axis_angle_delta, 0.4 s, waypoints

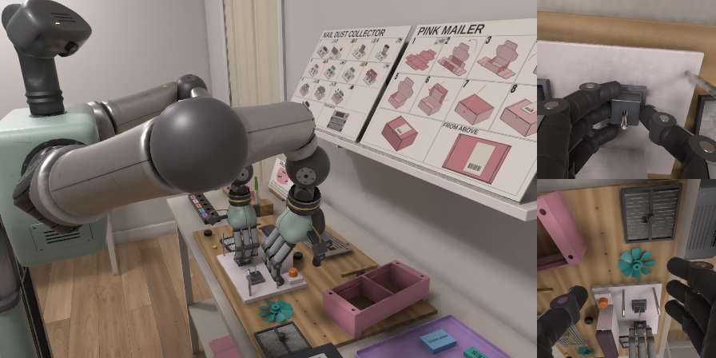R 466 -268 175, 1 25 -97, -100 1 -1, 74, tips 0 -46 145, 23 45 146, 0 45 147, -23 45 146. L 451 41 55, -2 -2 -100, 1 100 -2, 24, tips 0 20 145, 23 -13 146, 0 -21 147, -23 -14 146. Base. Camera 145 -936 614, 35 88 -32, 92 -39 -4

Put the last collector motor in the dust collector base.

right position: 0.0 0.0 0.0; gripper: 7.5; thumb: 0.0 0.0 0.0; index: 0.0 0.0 0.0; middle: 0.0 0.1 0.0; ring: 0.0 0.0 0.0
left position: 0.0 0.0 -0.6; rotation: -0.51 -0.84 -0.18 0.1; gripper: 0.9; thumb: 0.0 -0.3 -0.1; index: 0.0 -0.1 0.0; middle: 0.0 0.7 -0.2; ring: 0.0 -0.1 0.0
base: 0.0 0.0 0.0
